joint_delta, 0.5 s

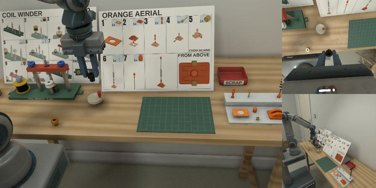R joints 22 -7 -19 127 -3 59 -40, 292 -219 180, 1 -1 -100, 0 -100 1, 23. Torso joints 375. Camera -341 -481 572, 79 15 -59, 12 -99 -9

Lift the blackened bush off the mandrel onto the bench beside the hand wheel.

R511501509501502498498490 T458
